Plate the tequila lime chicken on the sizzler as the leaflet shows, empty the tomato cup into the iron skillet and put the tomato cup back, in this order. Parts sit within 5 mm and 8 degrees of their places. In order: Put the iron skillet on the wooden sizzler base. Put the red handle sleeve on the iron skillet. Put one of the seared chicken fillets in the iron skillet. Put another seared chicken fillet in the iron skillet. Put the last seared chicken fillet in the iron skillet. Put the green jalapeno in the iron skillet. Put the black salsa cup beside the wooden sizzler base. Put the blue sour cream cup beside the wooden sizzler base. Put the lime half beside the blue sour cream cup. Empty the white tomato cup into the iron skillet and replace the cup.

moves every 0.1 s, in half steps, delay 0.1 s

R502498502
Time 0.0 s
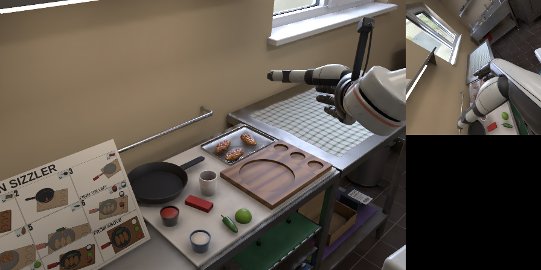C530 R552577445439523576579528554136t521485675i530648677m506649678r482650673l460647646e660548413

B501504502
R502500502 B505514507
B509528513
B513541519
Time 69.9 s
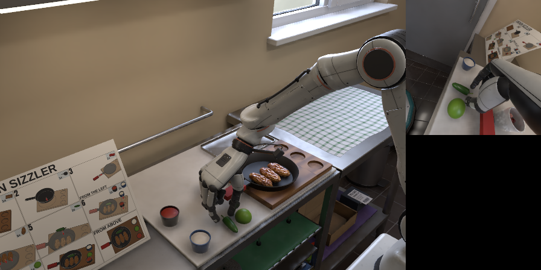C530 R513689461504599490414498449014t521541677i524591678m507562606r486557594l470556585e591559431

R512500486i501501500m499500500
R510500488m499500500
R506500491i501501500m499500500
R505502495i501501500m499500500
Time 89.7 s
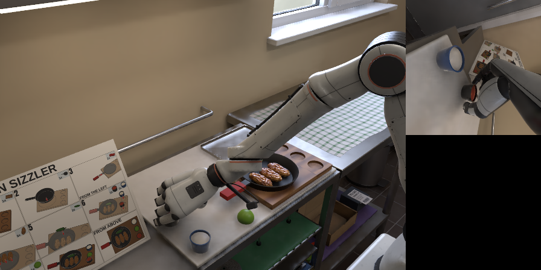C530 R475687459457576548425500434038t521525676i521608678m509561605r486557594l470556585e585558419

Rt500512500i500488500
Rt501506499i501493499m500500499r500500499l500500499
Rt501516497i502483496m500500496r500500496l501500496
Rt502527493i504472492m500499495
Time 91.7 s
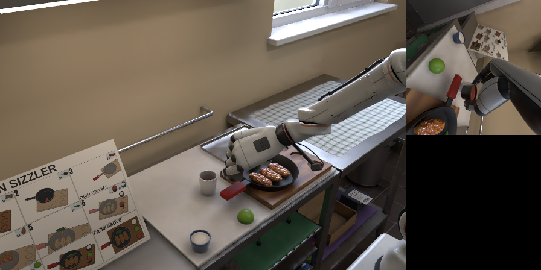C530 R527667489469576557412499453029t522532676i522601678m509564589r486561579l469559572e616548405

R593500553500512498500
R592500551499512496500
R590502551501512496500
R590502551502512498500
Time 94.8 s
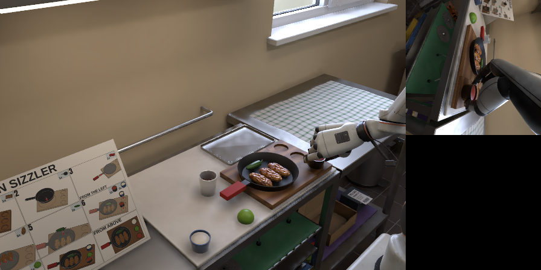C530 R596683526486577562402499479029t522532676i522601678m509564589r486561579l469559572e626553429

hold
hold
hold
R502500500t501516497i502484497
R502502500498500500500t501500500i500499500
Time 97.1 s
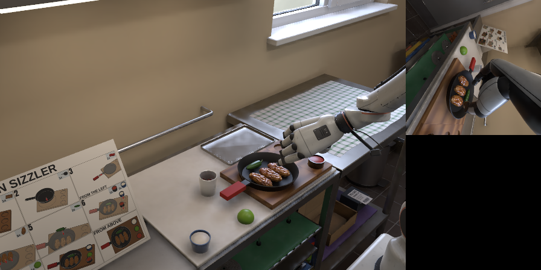C530 R563666497467577554415501448038t522526677i521608678m509562605r486557594l469556584e620548403

R422500428498474502500
R422498428498474502500
R420498427496474503500
R422500426496474503500
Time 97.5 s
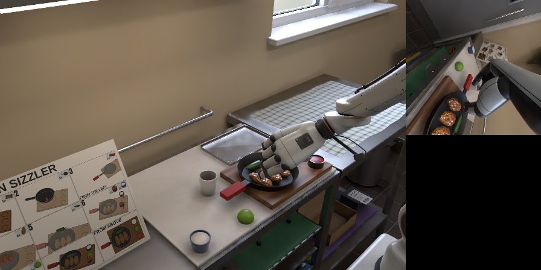C530 R545666481459578547426501433038t522526677i521608678m509562605r486557594l470555585e620548400

R424502426499474504500
R424502426499474504500
R422504424497474505500
R424504426497474505500
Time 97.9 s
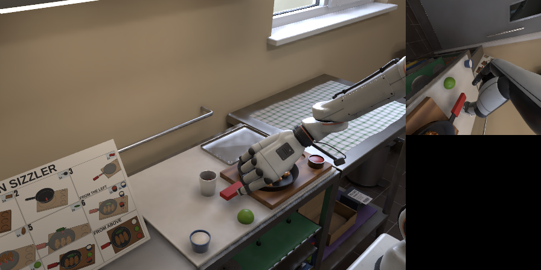C530 R527666464451578538439500421038t522526677i521608678m509562605r486557594l470555585e618548401

R424506426498476502500
R424510426498476502500
R426516424499476504500
R433526431498476502500
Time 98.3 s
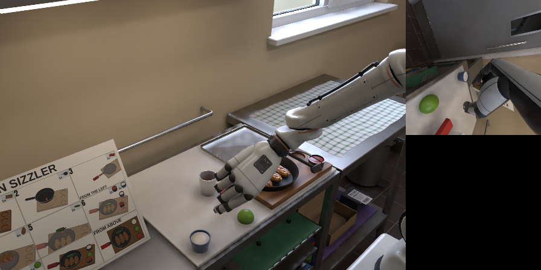C530 R510668447445578529454500411038t522526677i521608678m509562605r486557594l470555585e613548406

R445538441498478500500
R458542457498484500500
R475538472498490500500
R491524485498494502500
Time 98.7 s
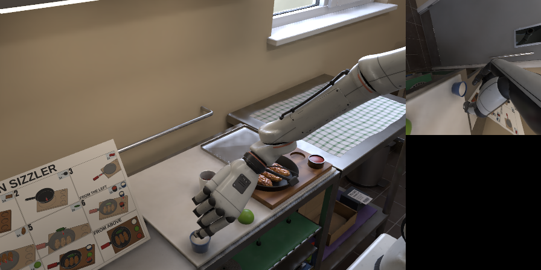C530 R499676435443579522466501406038t522526677i521608678m509562605r486557594l470555585e603551411

hold
hold
hold
hold
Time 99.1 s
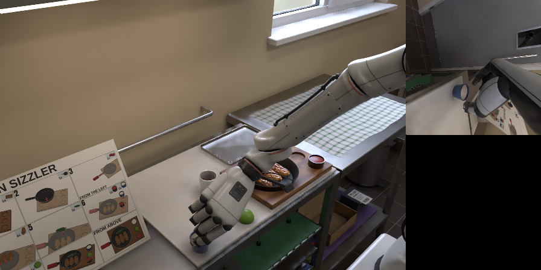C530 R498678434442579520468500405038t522526677i521608678m509562605r486557594l470555585e601551412

hold
hold
R502498502
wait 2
R502510502t500499500i500501500
R502522502t500498500i500502500
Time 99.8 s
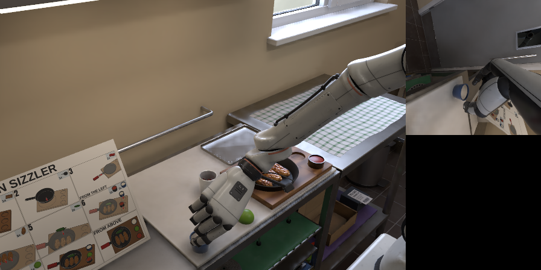C530 R498679434442579520468500405038t522525677i521608678m509562605r486557594l470555585e601551413

R502532502500500498500
R502534500
R502524500
R502512500
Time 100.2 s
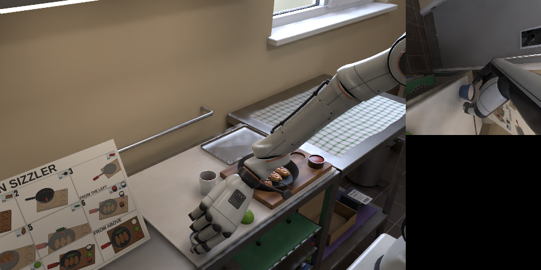C530 R498686435442579520468500405040t521524677i521609678m509562605r486557594l470555585e596553416

R504504499
hold
hold
hold
Rt500504500i500497500
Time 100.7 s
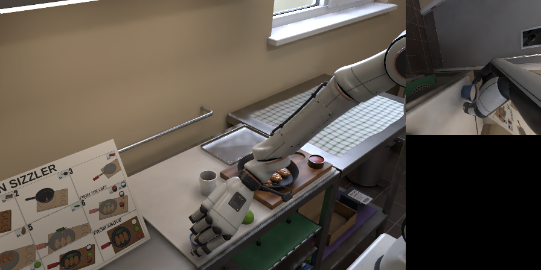C530 R498687434442579520468500405041t521524677i521609678m509562605r486557594l470555585e596553416

Rt500510500i500491500
R500498502t500512500i500488500
Rt500504499i500496499l500500499
Rt501512497i502487497m500500497r500500497l500501497
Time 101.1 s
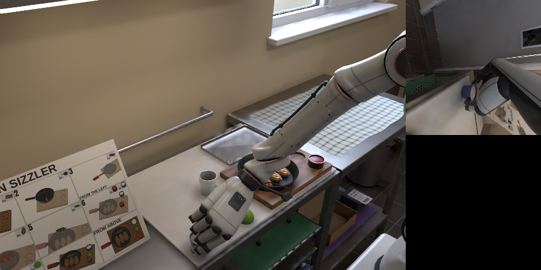C530 R498687435442579520468500405030t521531677i521603678m509562605r486557594l470555585e596553416

Rt502524494i503476494m500499495r500500496l501500496
R502496500t502530492i503471492r500500496l501501496
R502484502m500500495r500500496l501501496
R505468505t502530492i504470492m500500495r500500496l501501496
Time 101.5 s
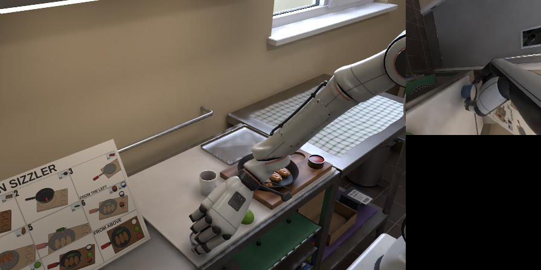C530 R498686435442579520468500405027t522533676i521601678m509561599r486557588l470556579e596553416

R511450516500506502500m500500496r500501496l500501497
R518436531498512502500m500500496r500501496l500501497
R531440551498516500500m500500496r499501496l500501497
R539450572500520498500m500500496r499501496l500501497
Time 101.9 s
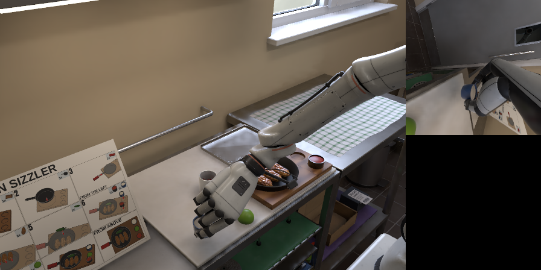C530 R502674442443579524461499408027t522533676i522601678m509561593r486558583l470558575e606550411

R545466583502522498500m500501497
R550478587502522500500m500502498r500502498l500501498
R552488586500522500500
R552490590502522498500m500502498r500502499
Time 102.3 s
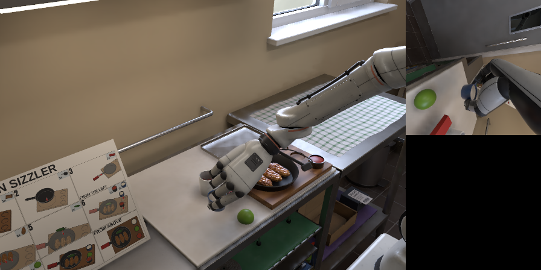C530 R512668461448579532446499416028t522533676i522601678m509563590r486560580l469559572e611549410

R552494588502522498500
R552496588502524498500
R552496586502522500500
R552496588502522500500
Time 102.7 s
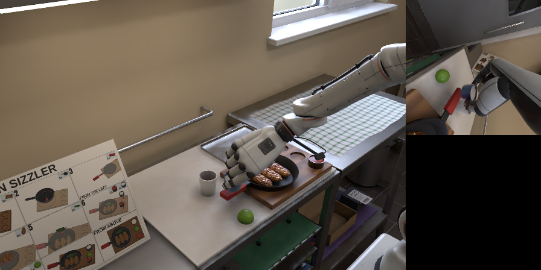C530 R524667480453579540434499425029t522533676i522601678m509564589r486560580l469559572e613549412

R554498588502524498500
R554498586502524498500
R554498586502522498500
R556500588502522498500
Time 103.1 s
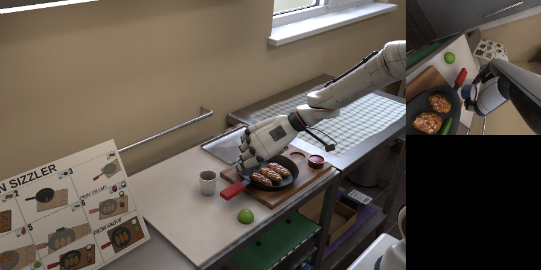C530 R536667500461579547423499437029t522533676i522601678m509564589r486560580l469559572e613550418

R556502588502524498500
R556502586502524500500
R556502588504522499500
R556502588504522497500
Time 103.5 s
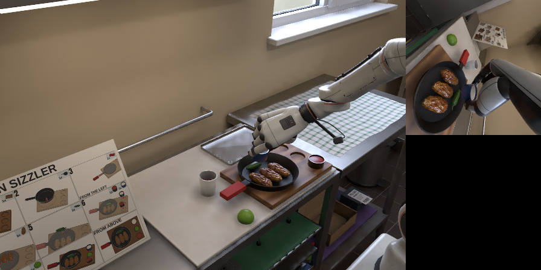C530 R548668519469579553413499450029t522533676i522601678m509564589r486560580l469559572e614552425

R553504584502522498500
R556506586502522500500
R556510586502522500500
R555514582502522500500
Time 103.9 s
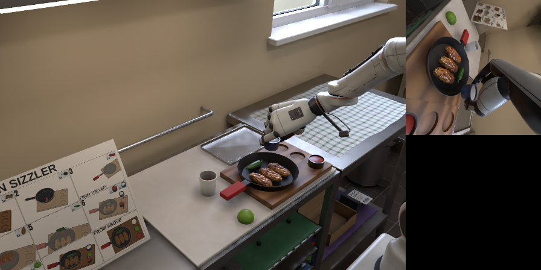C530 R561669538478579557407499465029t522533676i522601678m509564589r486560580l469559572e616555434

R550526574502522498500
R544534563502518498500
R530536545504512499500
R519530527504508499500
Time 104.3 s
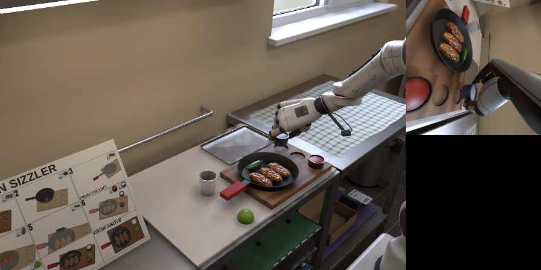C530 R570676552485579559403499476029t522533676i522601678m509564589r486560580l469559572e618560444

R508518511
hold
hold
hold
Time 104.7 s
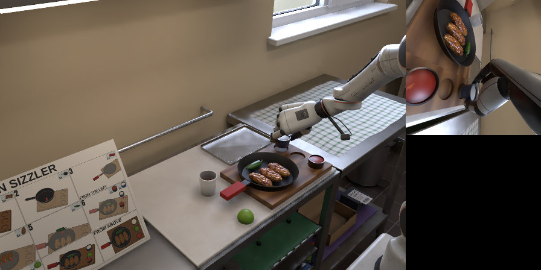C530 R571679554486579560402500478029t522533676i522601678m509564589r486560580l469559572e618561446

hold
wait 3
R499502496498502500500
R497510494498502502500
R499516496
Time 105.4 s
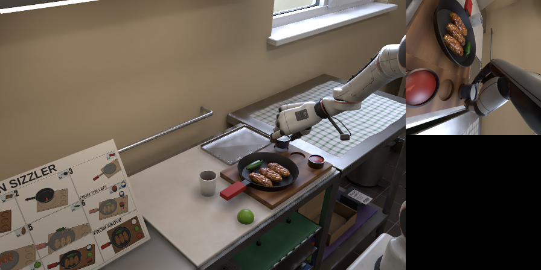C530 R571680554487579559402499479029t522533676i522601678m509564589r486560580l469559572e617562446

R502516498
R502512498
R500508498
R500504498
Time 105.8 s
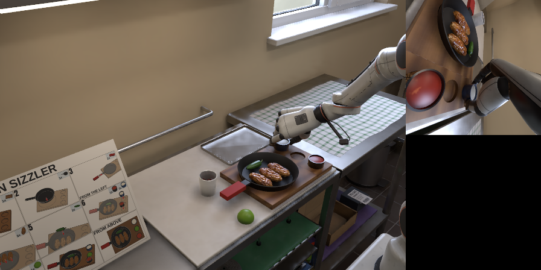C530 R571683554486579560402499479029t522533676i522601678m509564589r486560580l469559572e617563448

hold
hold
hold
R502500498498498500500t501516497i501485497
Rt499500500i500499500
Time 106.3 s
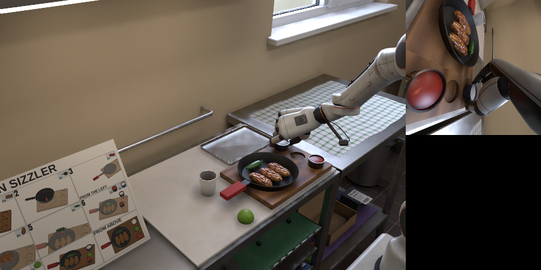C530 R571684554486579559402499479029t522533676i522601678m509564589r486560580l469559572e617563448

R502500498t500499500i500501500
Rt500499500i500501500
Rt500499500i500501500
Rt500498500i500502500
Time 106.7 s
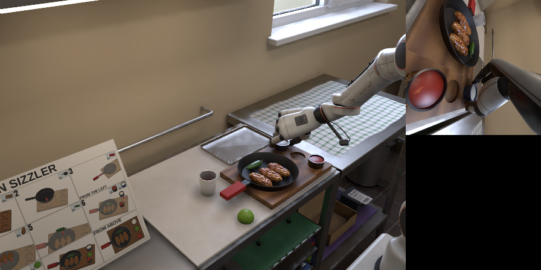C530 R571684554486580559402499478034t521530676i521605678m509564589r486560580l469559572e617563449

Rt501497500i501503500
R502490498
R502480498t500497500i500501500m500498507r500500504l501498505
R498460490m500497510r500498505l500498504
R493444481500498500500i499500500m500498511r500498509l501498508
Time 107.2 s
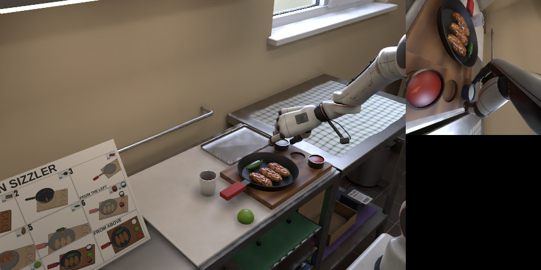C530 R571680553486580559402498478037t521526676i522607678m509562595r486559584l469557576e618562446

R481444459498492500500m500500508r500498507
R470454434494488499500m500500506r499500505l500500504
R461468418491486497500r500500503l500500502
R458480412491486495500r500500503l500500502
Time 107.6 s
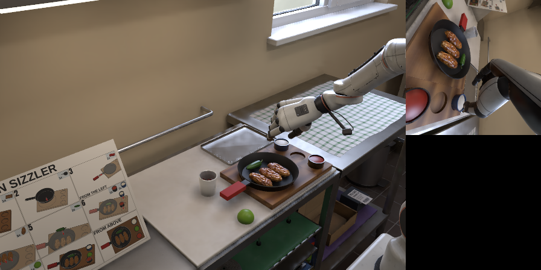C530 R565670540482582555404498471037t521526676i521607678m509561604r486558591l469556582e617556435

R457490408491486495500
R459494408491486497500m500501501r500499502l501499502
R460496410489486498500
R459496408489484498500
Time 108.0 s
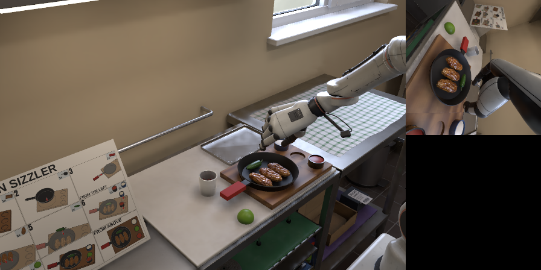C530 R555668520479585548408499462037t521526676i521607678m509562605r486557594l470555584e615552424

R460498410491484497500
R460500410491484497500
R457500408491484495500
R459500408489486498500
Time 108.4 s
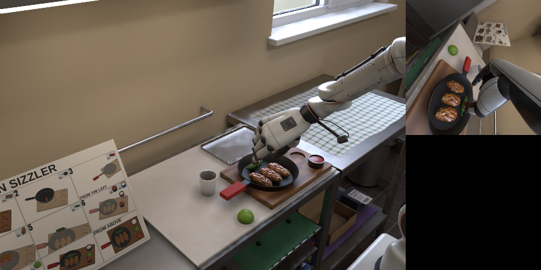C530 R546668500477588541413500451037t521526676i521607678m509562606r486557594l470555585e615549414

R459502408489486498500
R460504410491484497500
R459508408491484497500
R464512409491484497500
